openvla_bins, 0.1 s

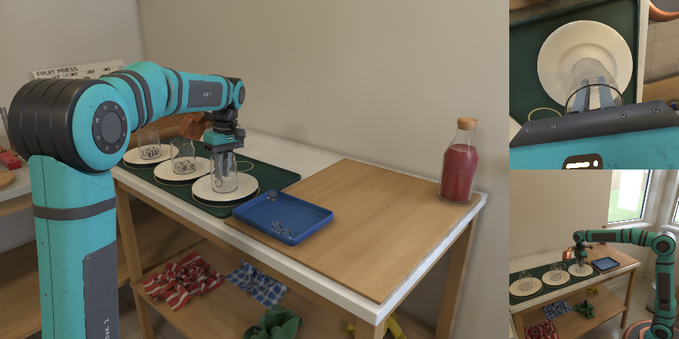R -91 10 1088, -7 94 32, -70 18 -69, 17. Camera 500, -4 -92 -40

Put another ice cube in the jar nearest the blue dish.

129 116 123 128 128 128 37
